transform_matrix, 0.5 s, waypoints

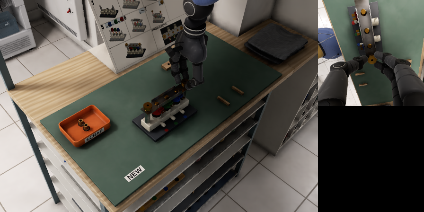R 713 -94 128, 4 -2 -100, 95 -32 4, 16, tips 0 -20 177, 15 18 178, -15 19 178. Base. Camera 298 534 785, 44 -54 -72, -75 -66 4
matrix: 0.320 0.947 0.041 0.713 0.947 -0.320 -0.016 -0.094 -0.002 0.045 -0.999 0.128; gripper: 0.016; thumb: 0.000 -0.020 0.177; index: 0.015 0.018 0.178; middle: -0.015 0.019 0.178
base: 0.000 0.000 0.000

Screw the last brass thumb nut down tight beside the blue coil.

matrix: 0.529 0.848 0.034 0.713 0.849 -0.528 -0.025 -0.094 -0.003 0.042 -0.999 0.127; gripper: 0.000; thumb: 0.000 -0.002 0.170; index: 0.015 0.007 0.173; middle: -0.015 0.006 0.174
